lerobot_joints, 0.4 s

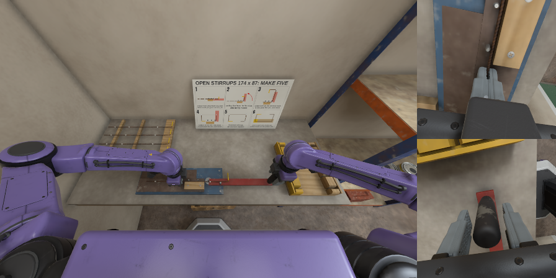R joints 111 84 47 136 -79 -88 -10, 337 -294 79, 0 -1 -100, -100 0 0, 46. L joints 83 49 67 129 -87 -85 19, 337 137 31, 0 0 -100, -100 1 0, 3. Torso joints 826. Base. Head 0 55. Camera 122 0 681, 57 0 -82, 0 -100 0
{"right_j1.pos": 110.7, "right_j2.pos": 83.7, "right_j3.pos": 47.2, "right_j4.pos": 136.1, "right_j5.pos": -79.2, "right_j6.pos": -87.5, "right_j7.pos": -10.4, "right_grip.pos": 49, "left_j1.pos": 83.5, "left_j2.pos": 48.8, "left_j3.pos": 67.0, "left_j4.pos": 128.8, "left_j5.pos": -87.1, "left_j6.pos": -85.0, "left_j7.pos": 18.7, "left_grip.pos": 3, "t1.pos": 826.2, "forward.pos": 0.0, "left.pos": 0.0, "turn_left.pos": 0.0, "pan.pos": -0.1, "tilt.pos": 55.0}

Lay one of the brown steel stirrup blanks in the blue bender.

{"right_j1.pos": 110.7, "right_j2.pos": 84.1, "right_j3.pos": 47.2, "right_j4.pos": 136.4, "right_j5.pos": -80.0, "right_j6.pos": -87.3, "right_j7.pos": -10.4, "right_grip.pos": 30, "left_j1.pos": 83.3, "left_j2.pos": 48.8, "left_j3.pos": 66.8, "left_j4.pos": 128.7, "left_j5.pos": -87.6, "left_j6.pos": -84.8, "left_j7.pos": 18.8, "left_grip.pos": 45, "t1.pos": 826.2, "forward.pos": 0.0, "left.pos": 0.0, "turn_left.pos": 0.0, "pan.pos": -0.1, "tilt.pos": 54.9}
